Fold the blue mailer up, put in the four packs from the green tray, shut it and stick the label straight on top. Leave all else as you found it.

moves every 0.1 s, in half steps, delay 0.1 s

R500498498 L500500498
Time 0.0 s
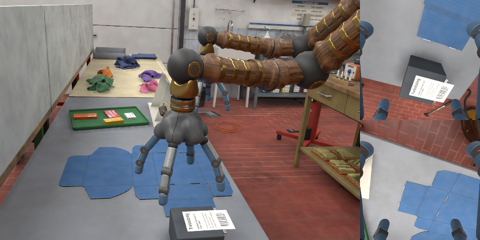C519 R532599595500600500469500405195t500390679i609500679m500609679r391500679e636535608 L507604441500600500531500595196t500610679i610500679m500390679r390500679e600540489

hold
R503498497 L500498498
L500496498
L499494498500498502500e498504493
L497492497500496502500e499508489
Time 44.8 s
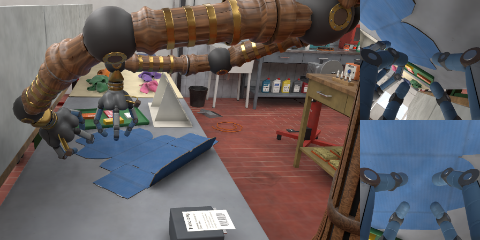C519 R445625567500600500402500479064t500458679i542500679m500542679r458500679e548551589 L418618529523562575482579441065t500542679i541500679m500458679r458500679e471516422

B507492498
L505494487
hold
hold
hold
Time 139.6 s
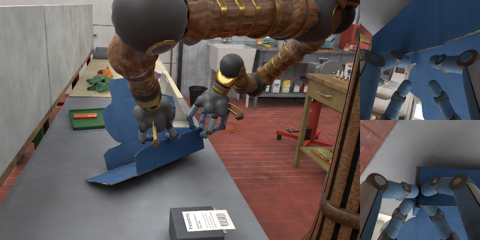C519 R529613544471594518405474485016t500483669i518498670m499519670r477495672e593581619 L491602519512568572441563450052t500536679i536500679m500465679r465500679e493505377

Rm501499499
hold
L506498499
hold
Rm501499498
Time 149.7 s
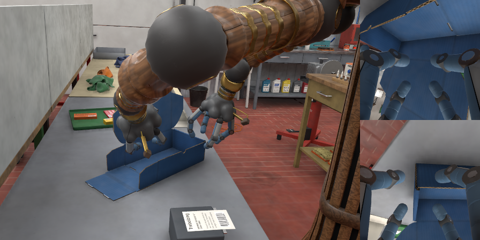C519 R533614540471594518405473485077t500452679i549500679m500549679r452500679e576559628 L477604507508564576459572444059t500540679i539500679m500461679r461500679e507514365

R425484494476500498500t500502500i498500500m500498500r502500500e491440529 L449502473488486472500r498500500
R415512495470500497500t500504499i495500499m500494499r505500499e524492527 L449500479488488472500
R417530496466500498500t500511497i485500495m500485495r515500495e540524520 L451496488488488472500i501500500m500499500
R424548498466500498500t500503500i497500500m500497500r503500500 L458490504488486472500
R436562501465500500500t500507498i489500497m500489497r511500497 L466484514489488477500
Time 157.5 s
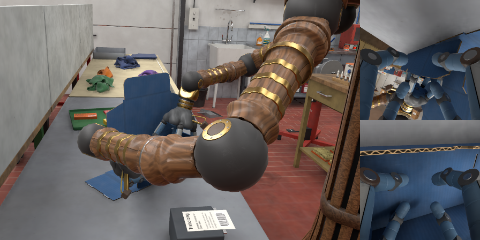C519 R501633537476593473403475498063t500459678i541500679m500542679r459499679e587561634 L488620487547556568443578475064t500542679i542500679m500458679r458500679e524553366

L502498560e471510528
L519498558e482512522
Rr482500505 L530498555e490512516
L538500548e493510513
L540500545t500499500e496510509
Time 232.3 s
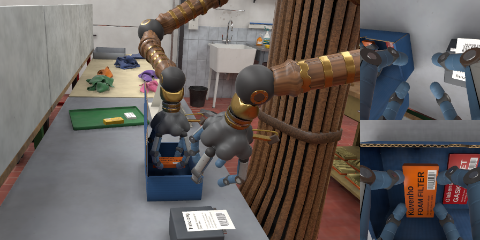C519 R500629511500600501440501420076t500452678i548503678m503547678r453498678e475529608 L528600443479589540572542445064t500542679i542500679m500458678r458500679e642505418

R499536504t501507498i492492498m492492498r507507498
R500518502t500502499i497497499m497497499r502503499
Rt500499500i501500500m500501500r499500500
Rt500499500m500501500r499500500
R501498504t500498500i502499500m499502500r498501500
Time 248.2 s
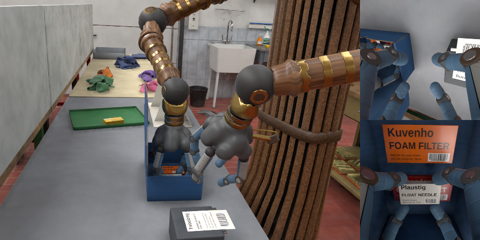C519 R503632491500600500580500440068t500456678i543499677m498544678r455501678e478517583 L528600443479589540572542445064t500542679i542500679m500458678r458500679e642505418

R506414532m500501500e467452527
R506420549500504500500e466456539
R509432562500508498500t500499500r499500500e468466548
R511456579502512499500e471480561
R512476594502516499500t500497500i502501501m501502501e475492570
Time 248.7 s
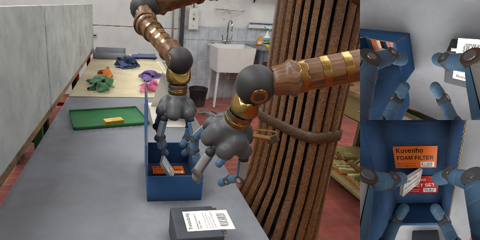C519 R504609503500600499577499436068t500456678i543499677m498544677r455501678e469505594 L528600443479589540572542445064t500542679i542500679m500458678r458500679e642505418

R514488602502520499500i503501501m501503501r498499500e478502579
R513494606502522499500t500497500i504501501m502503501e482504582
R509496605502522499500r498499501e485502585
R502496601500520500500i503500501m501502501e489500586
R493496597500522500500e493498589
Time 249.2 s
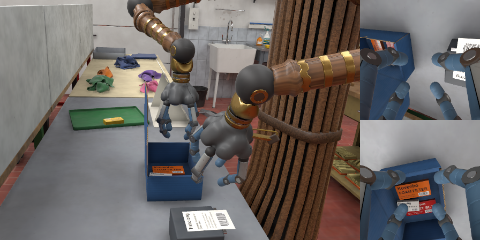C519 R507607528500600499565500424075t500452678i546500678m500547678r453500678e462504617 L528600443479589540572542445064t500542679i542500679m500458678r458500679e642505418

R483496595502522499500t500499501i502500501m500502500r499500500e495492589
R472496590502522499500
R461496585502522499500
R449494580502520500500
R442494578502520500500t500499500i501500500m500501500r499500500
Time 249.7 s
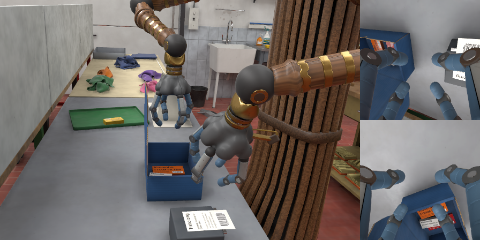C519 R500606553500600499548499412078t500451679i548500679m500549679r451500679e461502644 L528600443479589540572542445064t500542679i542500679m500458678r458500679e642505418

R432496574500522500500e512474583
R425494570500522500500i501500500
R423494570500522500500i501500500
R423494572502522500500t500499500i502500500m500501500r499500500
R423494572502520500500
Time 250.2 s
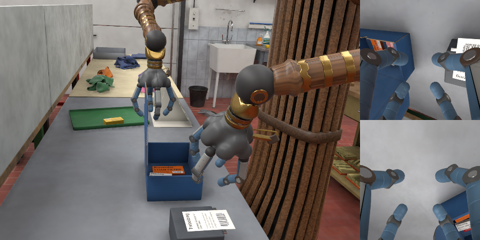C519 R479604575500600499526500404080t500450679i550500679m500550679r450500679e466495669 L528600443479589540572542445064t500542679i542500679m500458678r458500679e642505418

R425494570500520500500t500498500m500502500r498500500e522476561
R427494573500522500500e523476557
R430494575500522500500i501500500e525480556
R435496579500522500500e528484554
R436496583500522502500e529484550
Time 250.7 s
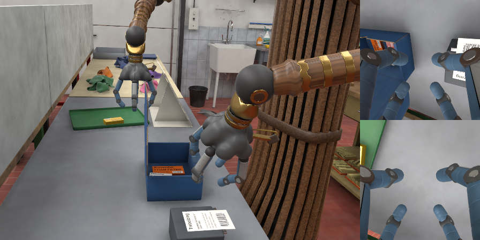C519 R458603594500600500506500400084t500448679i551500679m500552679r449500679e473489687 L528600443479589540572542445064t500542679i542500679m500458678r458500679e642505418

R438494584500522502500
R442494585502520500500t500499500i501500500m500501500r499500500
R444496587502520500500
R446496588500522500500t500499500i501500500m500502500r498500500e528486538
R446494588500522502500m500501500
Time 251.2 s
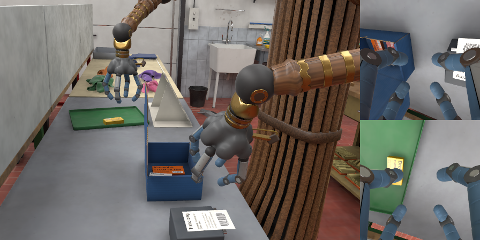C519 R442602618500600500486500401085t500447679i552500679m500552679r448500679e482486701 L528600443479589540572542445064t500542679i542500679m500458678r458500679e642505418

R449494582500520502500
R471496553500512500500
hold
hold
hold
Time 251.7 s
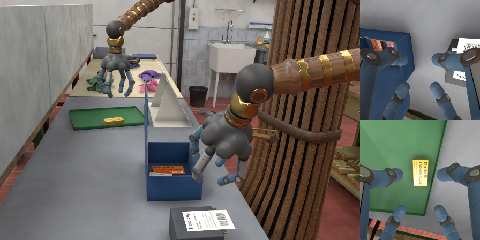C519 R433601632500600499474499403086t500447679i553500679m500553679r446500679e487484708 L528599444479589540572542445064t500542679i542500679m500458678r458500679e642505418

hold
hold
hold
R502500500 L504498501
hold
hold
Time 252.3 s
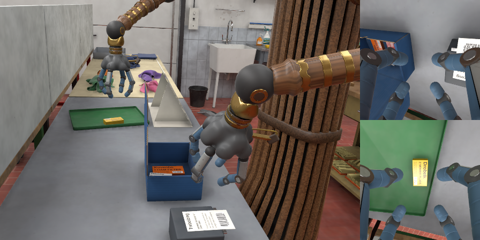C519 R433601631500600500474500403086t500447679i553500679m500553679r446500679e487484708 L528599444479589540572542445064t500542679i542500679m500458678r458500679e643505418

hold
R497544497
R489590493e481560467
R488606491e478566457
R487598493
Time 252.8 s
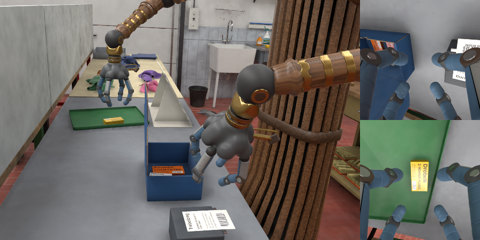C519 R431614630501600500474500403086t500447679i553500679m500553679r446500679e486491705 L528599443479589540572542445064t500542679i542500679m500458678r458500679e643505418

R495586497
R500570500
R498542508
R497516514
R492506517
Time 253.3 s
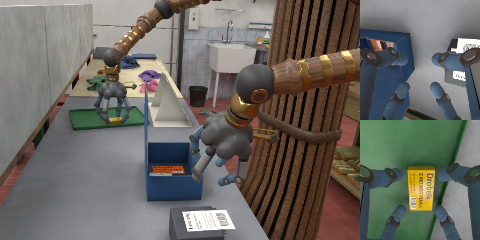C519 R429632630500600500474500403086t500447679i553500679m500553679r446500679e484505698 L528599443479589540572542445064t500542679i542500679m500458678r458500679e643505418

R492510517
R495512511
R499514506e494504490
Re496502493
hold
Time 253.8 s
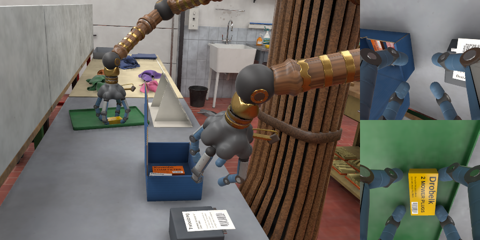C519 R427636633500600500474500403086t500447679i553500679m500553679r447500679e485506698 L528599443479589540572542445064t500542679i542500679m500458678r458500679e643505418

hold
Rt500504500i497500500m500497500r503500500
Rt500509500i491500500m500492500r509500500
Rt500513500i487500500m500488500r512500500
Rt500513500i487500500m500488500r512500500
Rt500510500m500488500r513500500
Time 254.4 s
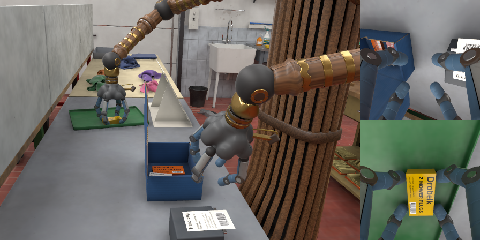C519 R427636633500600500474500403072t500456679i546500679m500547679r454500679e485506698 L528599443479589540572542445064t500542679i542500679m500458678r458500679e643505418

Rt500503498i495499498m499497498r504500498
Rt500507496i489498495m499491496r508501496
R502502500t500511494i483498492m498486493r512502493
R502498500m499485494r513502494
R502482500i484496494r513502495
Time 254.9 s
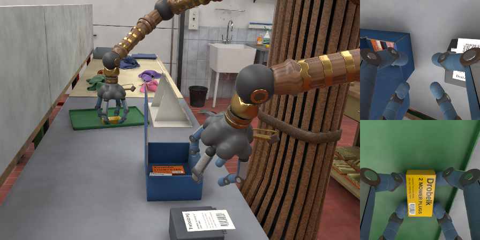C519 R427636633500600500474500403065t500459679i543502679m501543679r458499679e485506698 L528600443479589540572542445064t500542679i542500679m500458678r458500679e643505418

R502464500i485494495m497488496r512504496
R501442502i485493495m496489497r511505497
R502426500e496452516
R502416500i485492495m495489496r511506496e493444513
R500418500
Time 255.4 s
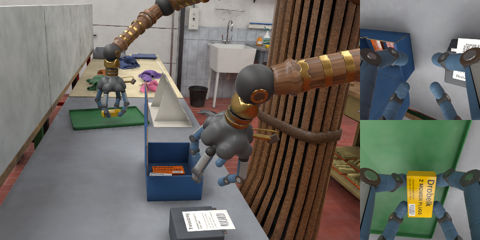C519 R428624633500600500474500403061t500460678i542503678m503541678r460498678e485499702 L528599443479589540572542445064t500542679i542500679m500458678r458500679e643505418

R500448502i486491495r511507496
R501484502
Ri486490495m494489496
hold
R502498500
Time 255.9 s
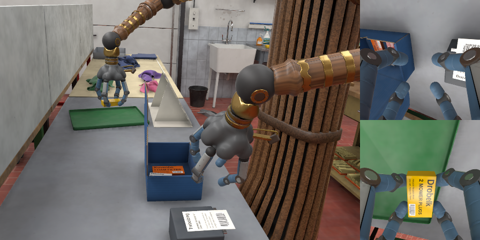C519 R427613633500600500474500403061t500460678i542503678m503541678r460498678e485492704 L528599443479589540572542445064t500542679i542500679m500458678r458500679e643505418

Ri485489495m493489496r511508496
R517492482500502500500
R542486445500506500500
R559484420502508500500e478498474
R565482413502508500500m492489496r511509496e473500467
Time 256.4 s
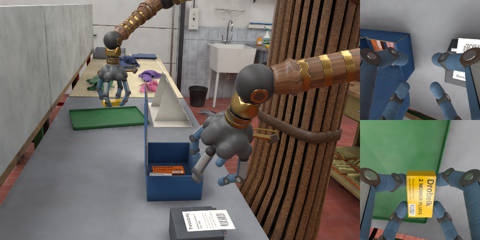C519 R431612627500600499472499404061t500460678i542502679m503541678r460498678e485492703 L528599444479589540572542445064t500542679i542500679m500458678r458500679e643505418

R565482413500506500500e476510465
R568486416498508500500e476514463
R569488420498508500500e475512461
R572488423500508500500
R574490424500508500500t501509497m491489496r511509496
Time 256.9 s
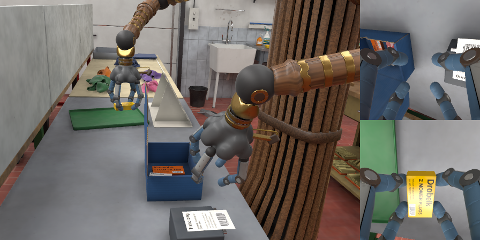C519 R449608604499600500465500406061t500460678i542502679m503541678r460499678e478493694 L528600443479589540572542445064t500542679i542500679m500458678r458500679e643505418

R578494425500506498500
R578496426499506498500e478530447
R579496429498508500500e479530443
R581496431500508500500t501509496m490489496e480536439
R581496429500506500500e481540434
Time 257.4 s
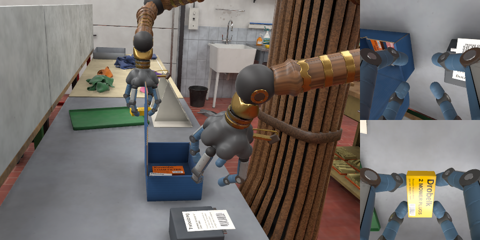C519 R471607583500600500458500409061t500460678i542502679m503541678r460499678e472501681 L528600443479589540572542445064t500542679i542500679m500458678r458500679e643505418

R581498429498506500500e485540428
R581498429498508500500e488542425
R579498431500508500500e489542419
R575498430500508498500e492542414
R564498423498508500500e495538410
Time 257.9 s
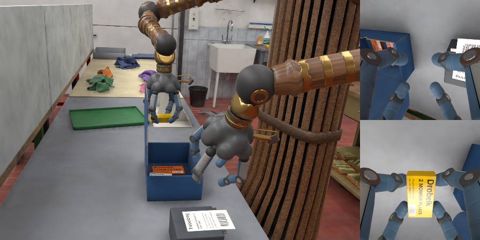C519 R491606565499600500452500412061t500460678i542502679m502541678r460498678e468512661 L528600443479589540572542445064t500542679i542500679m500458678r458500679e643505418

R549500419498508500500e498534407
R531500415498506500500e501528405
R518500410498506500500e503522404
R503500404498508500500e505516402
R492502399498508500500e507510403
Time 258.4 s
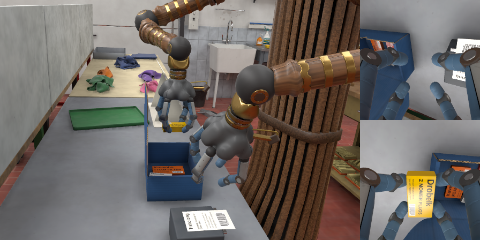C519 R504607539500600501445500416061t500460678i542502679m502541678r460498678e468521635 L528600443479589540572542445064t500542679i542500679m500458678r458500679e643505418

R486508406498506501500
R485520418498506501500
R488538439
R490560465498502501500e519522464
R494574484e522528479
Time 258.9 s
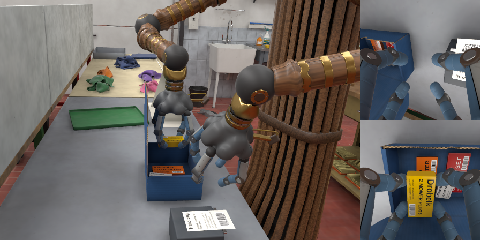C519 R501612515500600501440501420061t500460678i542502679m502541678r460499678e472525613 L528600443479589540572542445064t500542679i542500679m500458678r458500679e643505418

R495578495e521532489
R496566501e518528494
R497548503e515522498
R499528504t501505498i492496497m496494498r506504498e509512498
R501512504t500501500i499500500m500499500r501500500
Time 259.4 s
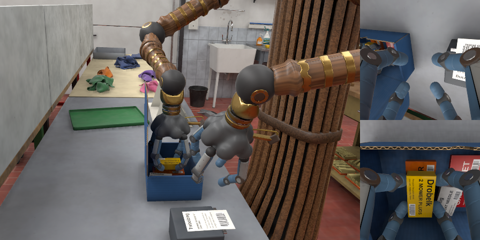C519 R500630512500600501440501420061t500460678i542502679m502541678r460499678e477532609 L528600443479589540572542445064t500542679i542500679m500458678r458500679e643505418

Rt500499500i501500500m500501500r499500500
Rt500498500i502499500m499502500r498501500
Rt500498500i502499500m499502500r497501500
Rt500497500i502499500m499503500r497501500
Rt500494500i505498500m498506500r494502500
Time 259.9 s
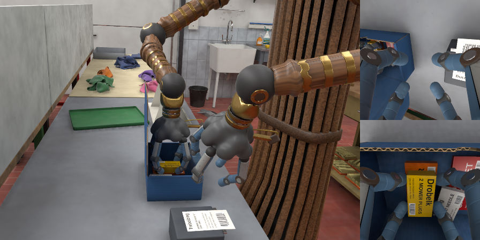C519 R500632512500600500440500420066t500457678i545503679m503543678r457498678e477532609 L528600443479589540572542445064t500542679i542500679m500458678r458500679e643505418

R501498502i504497500
Ri502498500
Rm499501501r499501501
Ri500499500
hold
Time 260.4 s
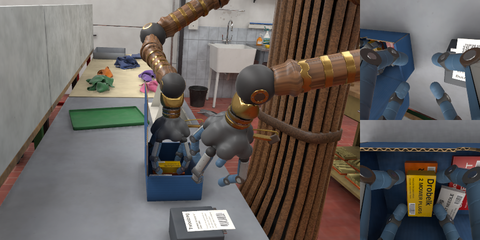C519 R500632512500600500440500420078t500452679i549501679m501549678r452500678e477532609 L528600443479589540572542445064t500542679i542500679m500458678r458500679e643505418

hold
hold
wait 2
R499498504 L499498504
hold
hold
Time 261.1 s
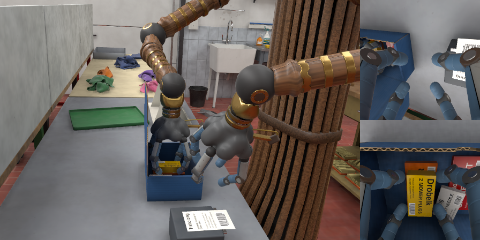C519 R500632512500600500440500420077t500452678i549500679m501549679r452500679e477532609 L528600443479589540572542445064t500542679i542500679m500458678r458500679e642505418

hold
R503470503 L507462520490510506500
R505440503 L511426540483522512500e517450490
R513418507 L513412547482526514500e519444490
R520408509 L511414546482526514500e520450493
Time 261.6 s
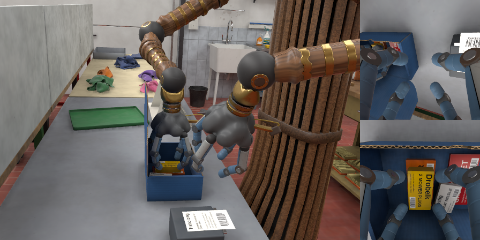C519 R500626512499600500440500420077t500452678i549500679m501549679r452500679e475530610 L529592447478591536566541437064t500542679i542500679m500458678r458500679e645499417

R525402508 L511416546482526514500e516452494
R527404509t500502501i497500500m499498500r502500500 L510422542485524513500e514456495
R523410516501500506500t500502500i496500499m499495499r504500499 L506452524492514508500e507474498
R519416523499500514500t500505498i491500497m500490497r509500497
R519420525500500518500t500503500i497500500m500497500r503500500e482458491
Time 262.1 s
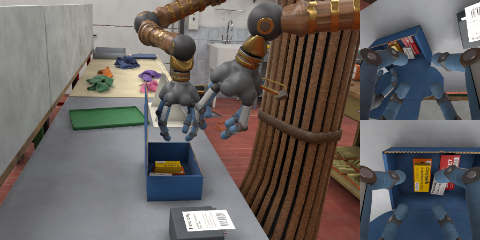C519 R506600514497600499440498420074t500453679i547500679m500547679r453500679e470520612 L531572457473593527546536419064t500542679i542500679m500458679r458500679e650487415

R515426524500500516500t500503499i497500499m500497499r503500499e485456486 L501498504
R510456517500500510500t500499501i502500501m500502501r498500501 L501498504
Rt500501500i499500500m500498500r502500500
R501498504t500504499i493500498m500493498r507500498
Rt500501500i500500501m500499500r501500500
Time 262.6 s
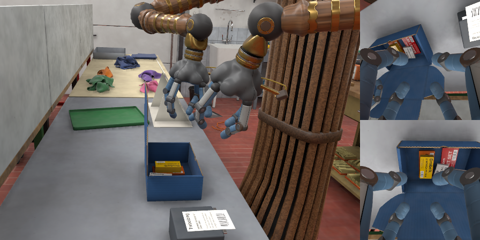C519 R509586519486599497441489420067t500456678i543500678m500542678r457500678e467513611 L531572457473592527546537419064t500542679i542500679m500458679r458500679e650487415

Rt500499501i502500501m500503501r497500501
B498504498
B495512493
B491521488
Rm500501500 B488529484
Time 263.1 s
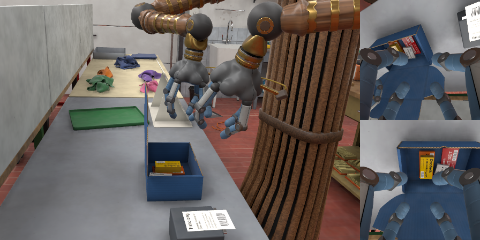C519 R509586519486599498440490421067t500456679i543500678m500543679r457500678e469513610 L531572457474592527545537419064t500542679i542500679m500458679r458500679e650487413

B485536480
B482543476
B480548473
B479551471
B479553470
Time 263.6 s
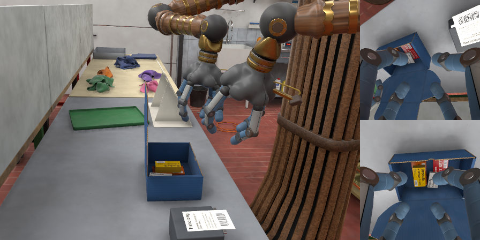C519 R521586511486599499433490426068t500456679i543500678m500543679r457500679e488513606 L538572447476592530538537415064t500542679i542500679m500458679r458500679e652487395

B478554470
B478554470
B478553470
B480550472
B481545475
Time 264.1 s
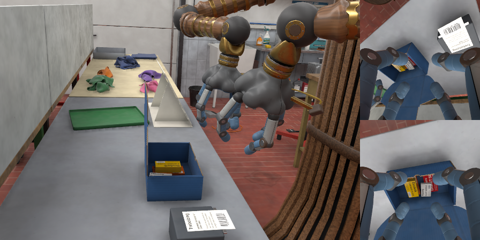C519 R534586501486599501426490433068t500456679i543500678m500544679r457500679e513513598 L544572436479592532529537412064t500542679i542500679m500458679r458500679e652487369

B484539478
B486533481
B489526485
B493517490
B497508495
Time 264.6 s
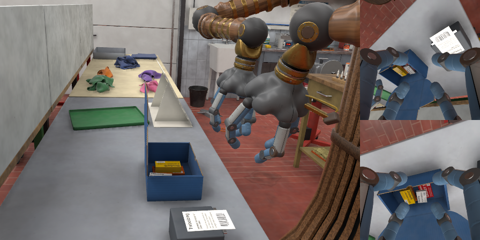C519 R545586490486599502420490440068t500456679i543500678m500544679r457500679e531513591 L549572425482592534521537410064t500542679i542500679m500458679r458500679e650487351

hold
hold
hold
hold
R505498497
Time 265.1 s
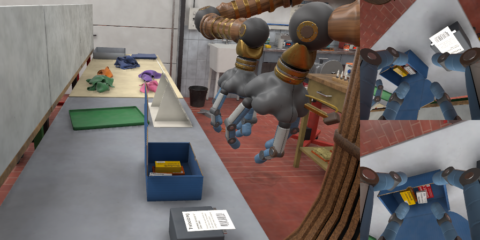C519 R545586490486599502420490441068t500456679i543500678m500544679r457500679e532513590 L548572425483592534520537409064t500542679i542500679m500458679r458500679e650487350

hold
hold
L501498504
hold
hold
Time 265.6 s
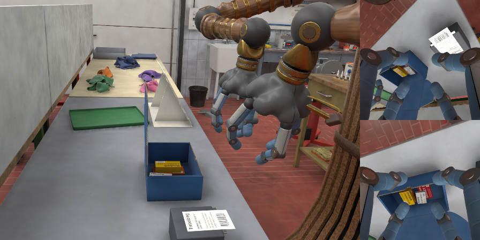C519 R546586489486599502420490441068t500456679i543500678m500544679r457500679e532513590 L549572424482592534520537409064t500542679i542500679m500458679r458500679e650487349

R502504500 L501502502
R502516500e500518498 L502516500e496520501
R503532503e500534498 L502532500e496536501
R503544503e500544498 L501544502e496546501
R501546502e500544498 L501546502e496548501
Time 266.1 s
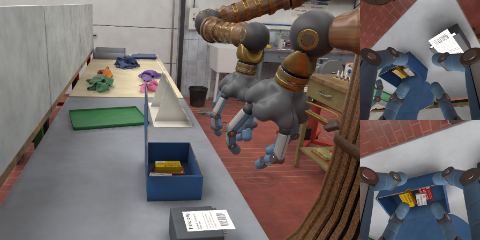C519 R546590490486599502420490441068t500456679i543500678m500544679r457500679e532517590 L549576424482592534520537409064t500542679i542500679m500458679r458500679e650491350

R501544502e500544498 L501544502e496546501
R501540502e500542498 L503538503e496542501
R501538502e500540498 L503538503e496542501
R501536502e500538498 L501536502e496540501
R501534502e499536498 L501532502e496538501
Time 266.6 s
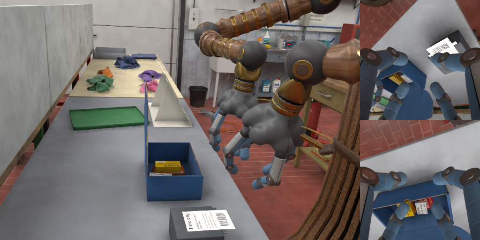C519 R546602490486599502420490441068t500456679i543500678m500544679r457500679e533529590 L549589424482592534520537409064t500542679i542500679m500458679r458500679e650503350

R501522502e497530497 L501522502e496530499
hold
hold
hold
R503502503
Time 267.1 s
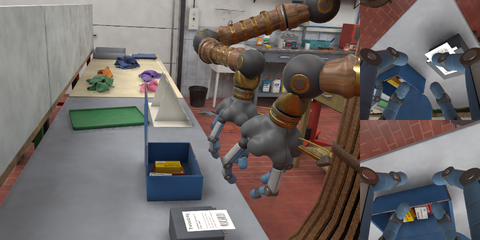C519 R545607490486599502420490441068t500456679i543500678m500544679r457500679e532534590 L549594424482592534520537409064t500542679i542500679m500458679r458500679e650508350

hold
R496498509500496502500t500501500 L491498504498502501500
R480494530501482504500t500504499i495500499m500495499r505500499 L456494510492512508500
R467492550504470507500t500501500i501500500m500499500r499500500 L426492517485520513500
R460492560504466507500t500504499i495500499m500494499r505500499 L412492522482522514500
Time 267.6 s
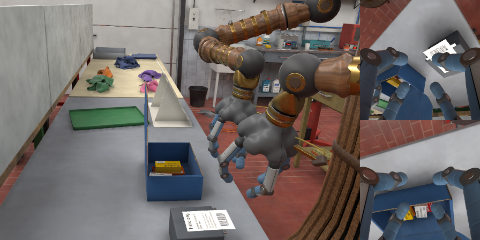C519 R545607491485599502422489438067t500457679i543500678m500543679r457500679e532533593 L547594424482593533518536409064t500542679i542500679m500458679r458500679e646508350

R458490564504464507500t500500501i501500501m500501501r499500501e496454565 L411490519484524517500e406488514
R458488564504464507500e498450565 L415490518484524517500e411484517
R458486564504466509500e504452569 L418490517484522517500e416488523
R455486565504466509500t500499500m500501500e510454575 L416490516484522517500
R450486568504466507500e514450576 L413490518482522516500
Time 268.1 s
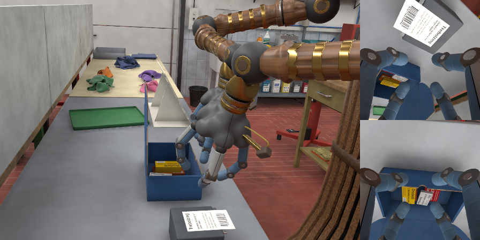C519 R531604509476597499451487414063t500459679i542500679m500542679r458500679e532521611 L520592429475594523490521403064t500542679i542500679m500458679r458500679e621505353

R447484572504466507500e520450577 L413490518482522516500
R445484573504466507500e524446578 L413490518484522517500
R445484573504466507500 L415490518484522517500
R443482572504466509500 L426492515484520515500
R441482572504464509500 L461494509491512510500
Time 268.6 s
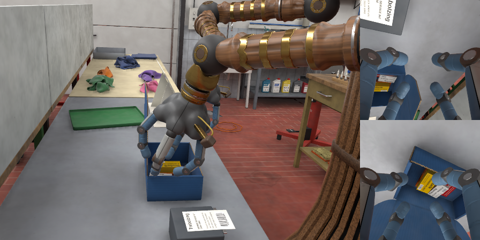C519 R517601526471595495479488403064t500458679i542500679m500542679r458500679e538506633 L497590432467593515469505405064t500542679i542500679m500458679r458500679e601502361

R439482572504464507500e536448562 L491496502
R438480569504466509500e536446556
R436478567504466509500
R435480564504466507500
R431480563502466509500
